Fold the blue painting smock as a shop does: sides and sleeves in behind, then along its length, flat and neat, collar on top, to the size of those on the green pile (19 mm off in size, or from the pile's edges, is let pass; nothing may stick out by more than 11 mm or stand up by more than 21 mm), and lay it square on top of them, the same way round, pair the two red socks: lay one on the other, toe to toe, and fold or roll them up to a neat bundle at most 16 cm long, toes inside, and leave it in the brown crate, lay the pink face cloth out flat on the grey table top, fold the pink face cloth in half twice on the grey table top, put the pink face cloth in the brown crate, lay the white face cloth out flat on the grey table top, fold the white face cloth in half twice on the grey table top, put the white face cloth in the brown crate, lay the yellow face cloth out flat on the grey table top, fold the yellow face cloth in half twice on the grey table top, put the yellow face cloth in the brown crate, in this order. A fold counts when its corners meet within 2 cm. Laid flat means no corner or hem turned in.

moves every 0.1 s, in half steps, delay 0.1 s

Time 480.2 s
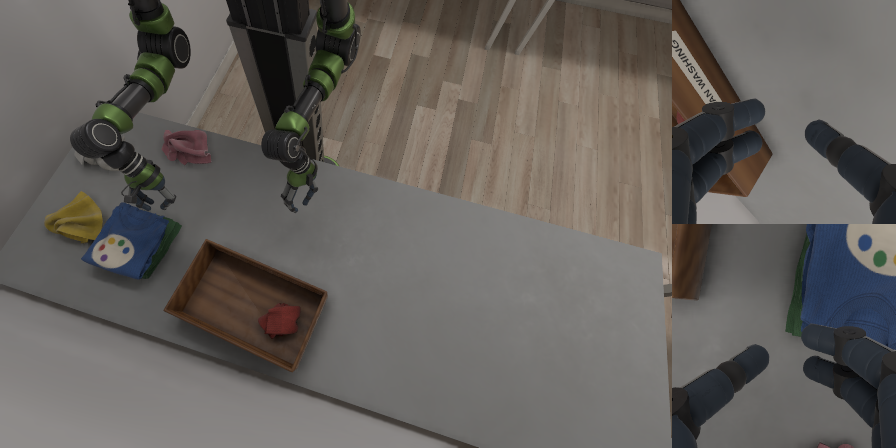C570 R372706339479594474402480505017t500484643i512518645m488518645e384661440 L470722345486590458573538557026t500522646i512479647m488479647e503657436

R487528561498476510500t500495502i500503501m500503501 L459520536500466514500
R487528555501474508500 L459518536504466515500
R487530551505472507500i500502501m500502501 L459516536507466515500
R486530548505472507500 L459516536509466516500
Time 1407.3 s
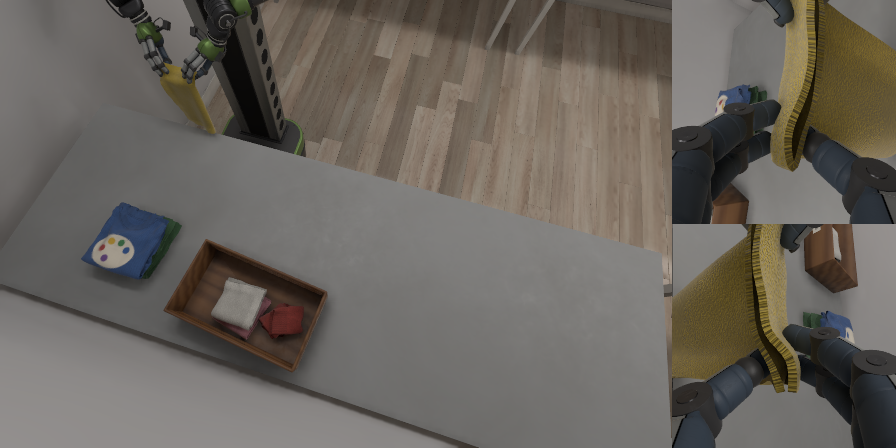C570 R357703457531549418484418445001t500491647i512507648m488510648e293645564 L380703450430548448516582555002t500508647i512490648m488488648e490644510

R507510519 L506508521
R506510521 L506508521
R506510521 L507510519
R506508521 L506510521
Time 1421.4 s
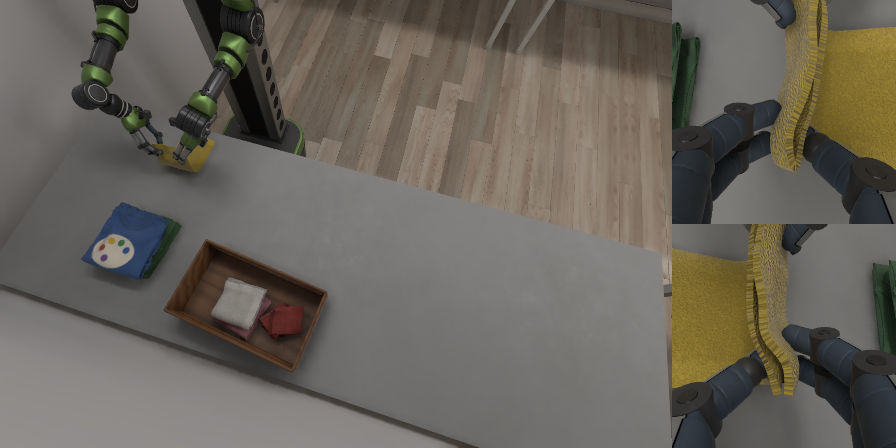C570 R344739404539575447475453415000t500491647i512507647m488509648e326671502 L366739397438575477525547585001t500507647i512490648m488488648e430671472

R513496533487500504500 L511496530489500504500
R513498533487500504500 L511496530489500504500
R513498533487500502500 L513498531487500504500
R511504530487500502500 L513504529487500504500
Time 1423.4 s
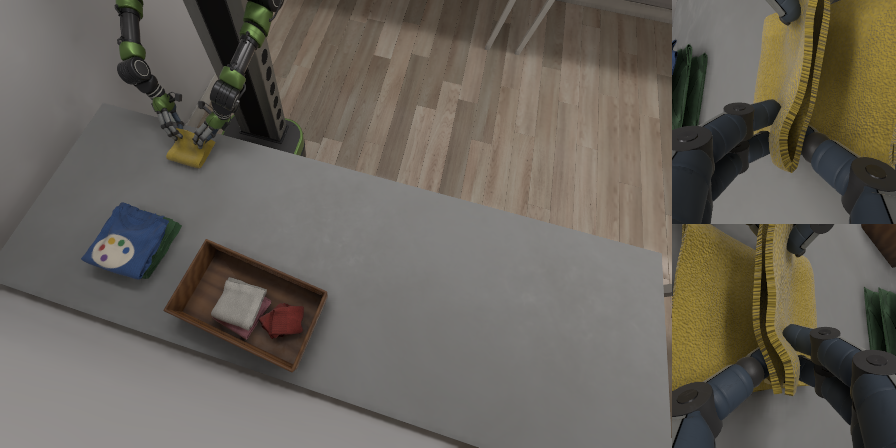C570 R352750427533556424481425437000t500491647i512507648m488509648e325667535 L375750418431556454519575563001t500507647i512490648m488488648e445667502

R500500500
hold
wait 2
R500500500 L498500500
L498500498
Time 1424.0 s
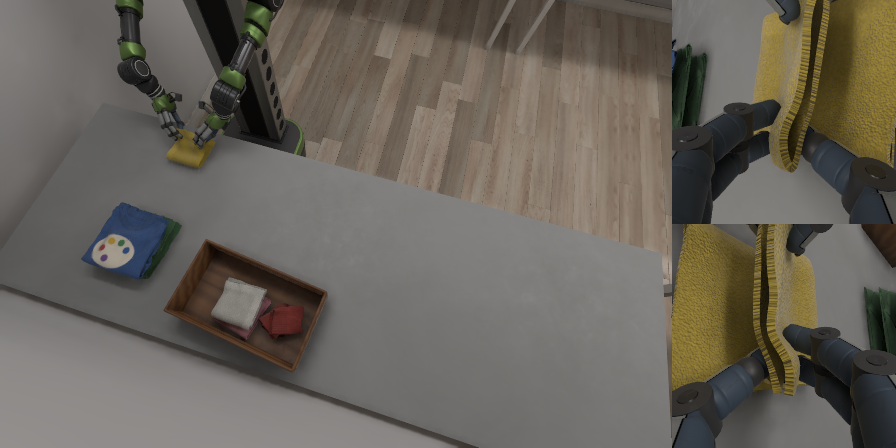C570 R352750427533556424481425437000t500491647i512507648m488509648e325667535 L375750418431556454519575563001t500507647i512490648m488488648e445667502

hold
hold
hold
R502502502 L501502504
R501504504 L501504506
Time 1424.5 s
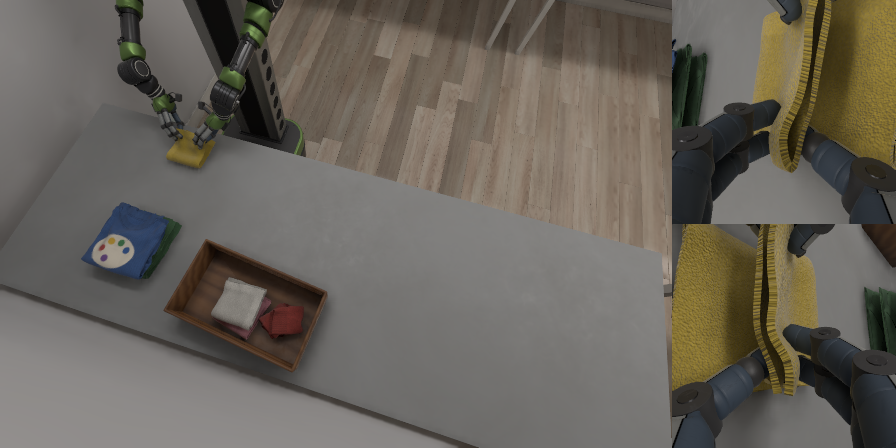C570 R352750427533556424481425437000t500491647i512507648m488509648e325667535 L374750418431556454519575563001t500507647i512490648m488488648e445667501

R501506506 L503506509
R501506506 L503506509
R503506509 L503506509
R503506509 L503506509
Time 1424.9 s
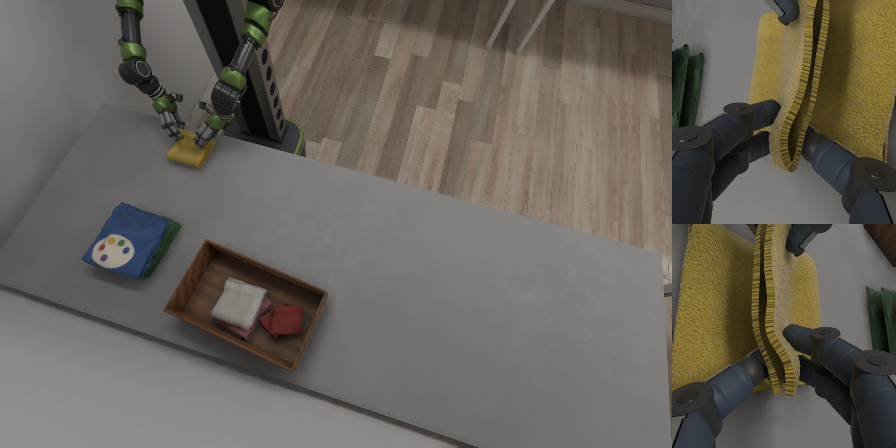C570 R352751427533556424481425437000t500491647i512507648m488509648e324667535 L375751419431556454519575563001t500507647i512490648m488488648e445667502

R503508509 L502506511
R501506506 L502508511
R501506506 L502508511
R501506506 L503508509
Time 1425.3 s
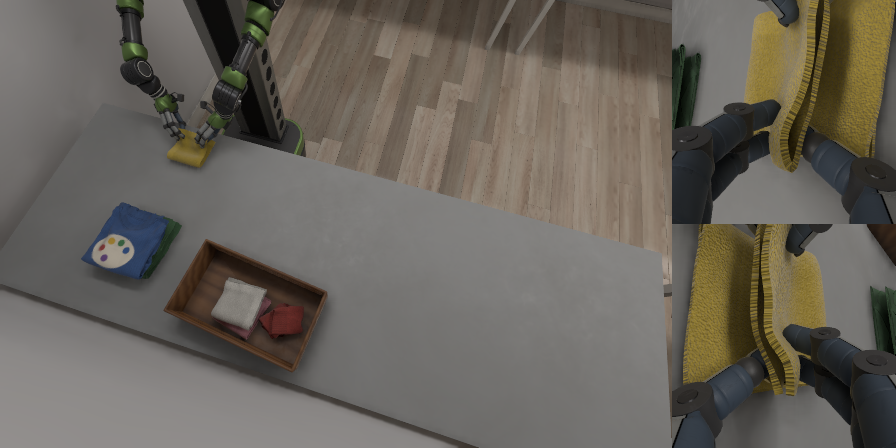C570 R353752429533556424481425437000t500491647i512507648m488509648e324667536 L375752421431556454519575563001t500507647i512490648m488488648e446667502

R503508507 L503506509
R503506507 L503506507
R503506505 L503506507
R501506504 L503506507
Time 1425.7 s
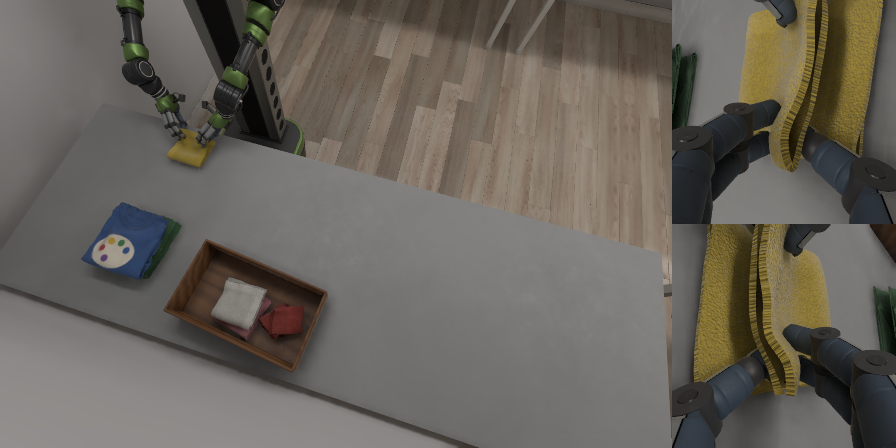C570 R353754430533556424481425437000t500491647i512507647m488509648e324667536 L375754422431556454519575563001t500507647i512490648m488488648e446667503

L503504507
R500502502
hold
hold
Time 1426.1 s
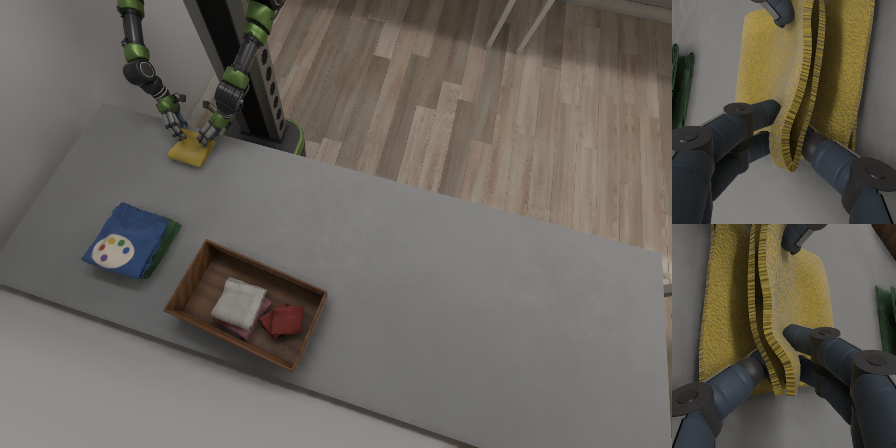C570 R353754430533556424481425437000t500491647i512507647m488509648e324667536 L376754423431556454519575563001t500507647i512490648m488488648e446667503

R500498500 L500498498
R498496498t500509495i500494496m500493496 L498498498t500491495i500507496m500507497
R499496496t500495498i500507499m500505498 L499496496t500506498i500495498m500496498
R499496494t500483499i500517499m500515499 L499496496t500519499i500485499m500487499
R499496494t500480500i500519500m500517500 L499494496t500521499i500483499m500485499
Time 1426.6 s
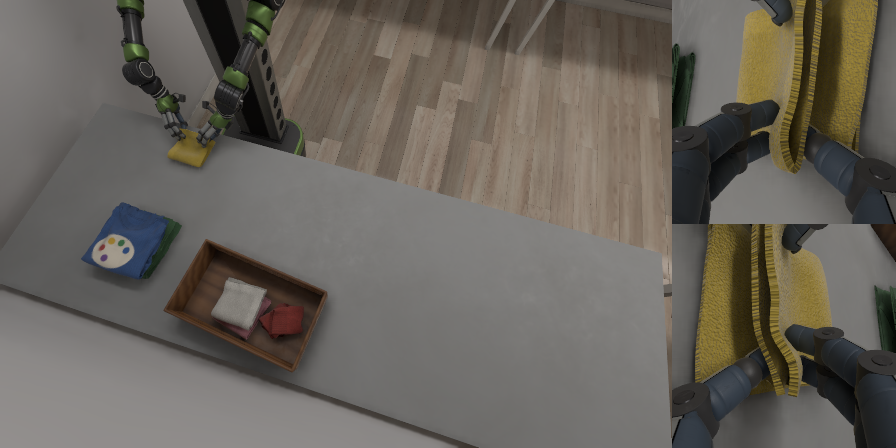C570 R353754429533556424481425437004t500489645i512510647m488511647e324667536 L376754422431556454519575563005t500509646i512488647m488487647e446667503

R499494496t500483500m500515500 L499494496t500518500m500487500
R499494496t500493500m500508500 L499494496t500508500i500493500m500494500
R499496496i500502500m500503500 L499496496t500502500i500498500
R499496496 L499496496
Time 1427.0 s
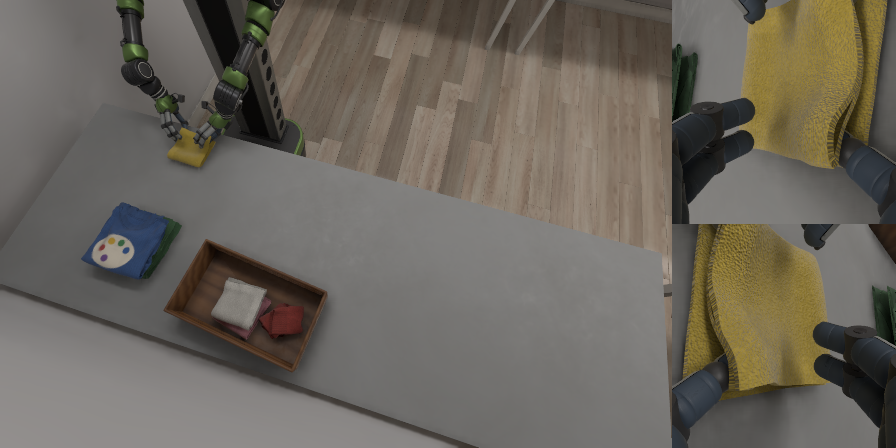C570 R353753428533556424481425437039t500471645i512527647m488527647e324667535 L375753421431556454519575563038t500529646i512473647m488473646e446667503

R499496496 L499496496
R499494496 L499494496
R499494496 L499494496
R499494496m500499500 L499494496
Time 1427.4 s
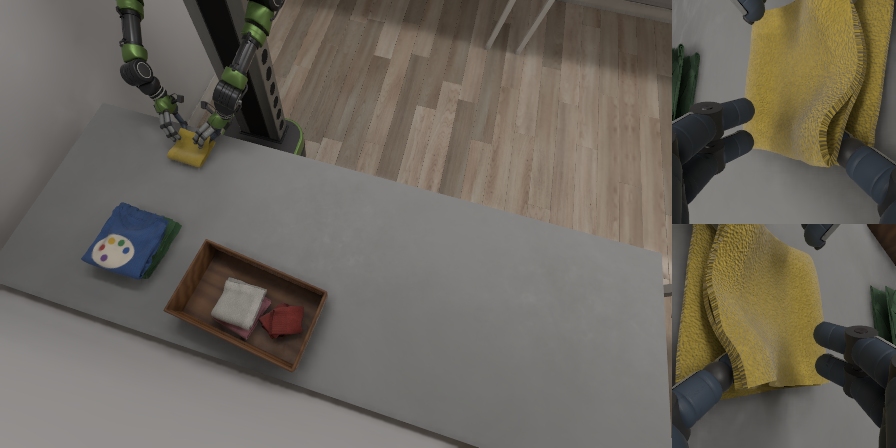C570 R352752427533556424481425437039t500472646i512527647m488528647e324667535 L375752421431556454519575563038t500529646i512473647m488473646e446667502

R499496494 L499496496
R499496494 L499496496
R499496496 L499496496
hold
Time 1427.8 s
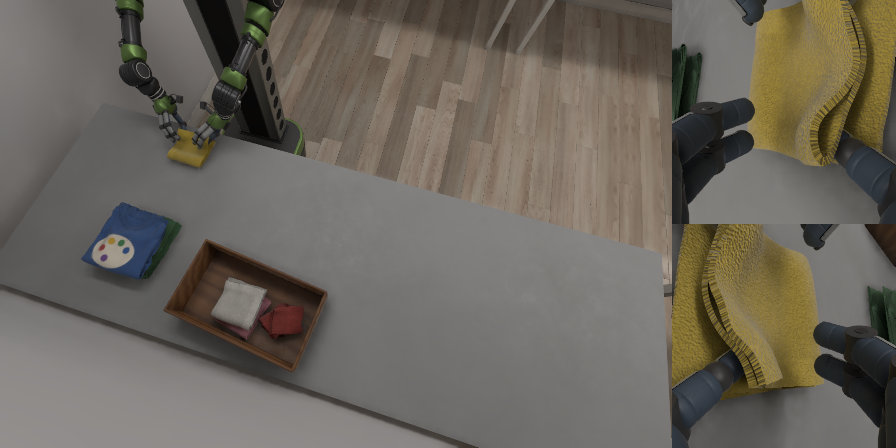C570 R352752426533556424481425437038t500472646i512527647m488527647e325668534 L375752420431556454519575563038t500529646i512473647m488473646e445667502

hold
hold
R495500503 L504500501
R493500505 L508500501
R491500507 L512500502
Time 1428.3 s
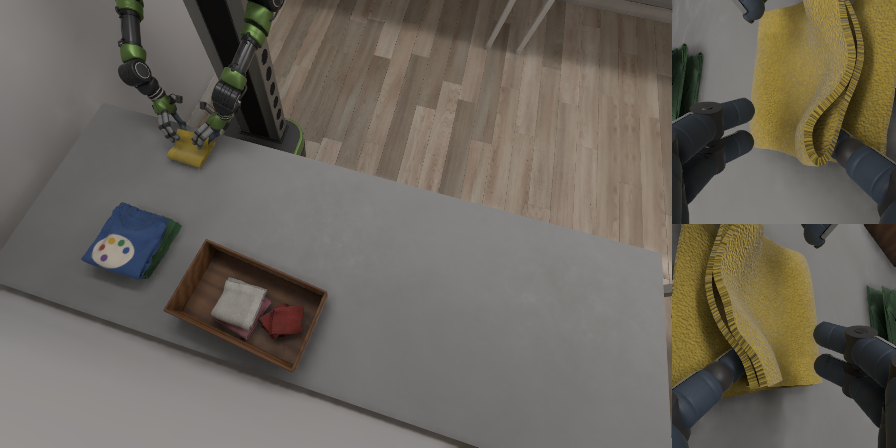C570 R352751426533556424481425437038t500472646i512527647m488527647e325668534 L375751419431556454519575563038t500529646i512473647m488473646e445667502

R491498507 L512498500
R491498507 L514498500
R489500506 L514500500
R489500506 L512500500
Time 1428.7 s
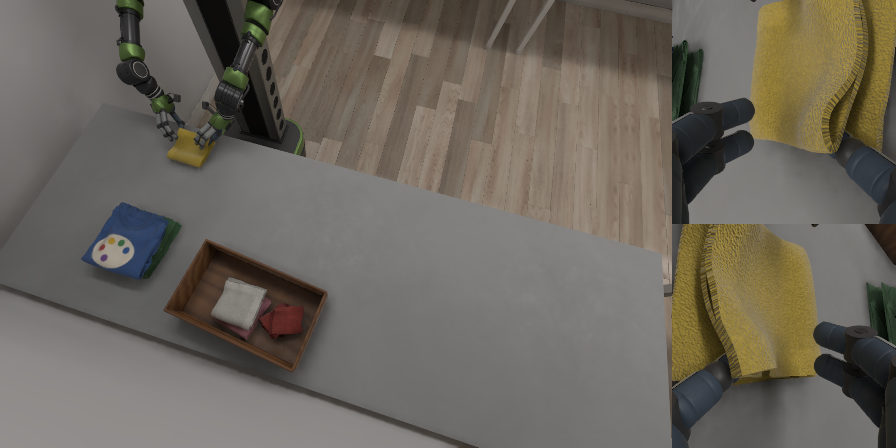C570 R350751427533556424481425437038t500472646i512527647m488527647e326667535 L377751419431556454519575563038t500529646i512473647m488473646e444667503

R488500508 L512500500
R491500507 L512500500
R491500507 L512500500
R491498507 L512500500
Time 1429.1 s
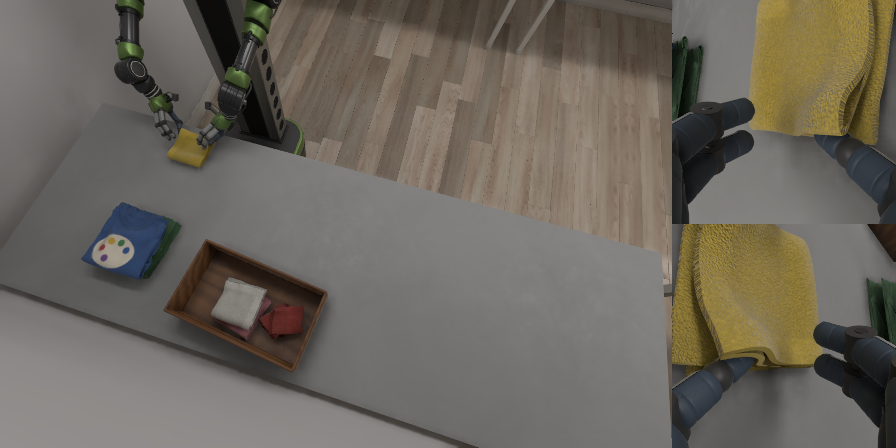C570 R348751428533556424481425437038t500472646i512527647m488527647e327667536 L380752419431556454519575563038t500529646i512473647m488473646e444667504

R488498508 L512498500
R488500508 L512498500
R490500508 L512498500
R492498511 L513500504
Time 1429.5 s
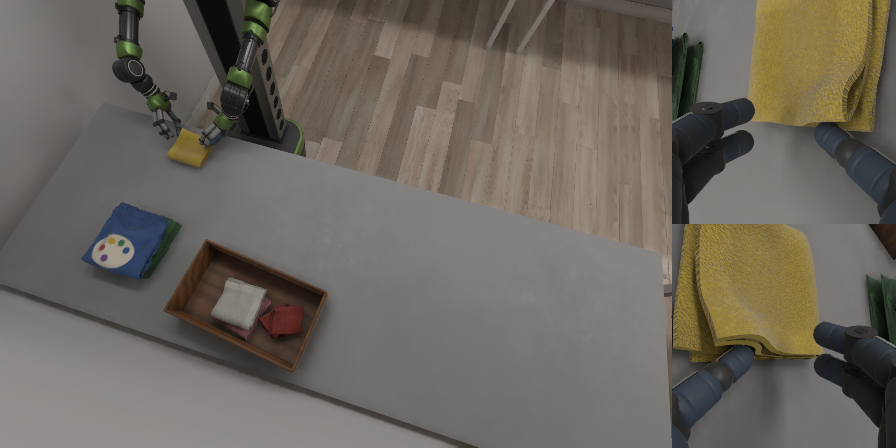C570 R346751430533556424481425437038t500472646i512527647m488527647e328667537 L382751419431556454519575563038t500529646i512473647m488473646e443666505

R494498513 L513498508
R495498515 L514498511
R497496518 L514496513
R495496517 L514498515
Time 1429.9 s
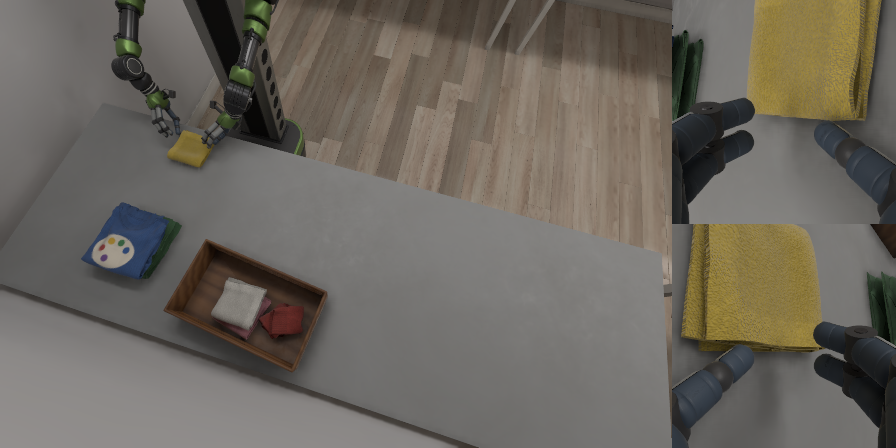C570 R345751432533556424481425437038t500472646i512527647m488527647e329666539 L384751420431556454519575563038t500529646i512473647m488473646e442666507

R495496519 L514498513
R495498519 L514496513
R497498518 L512496510
L509498508
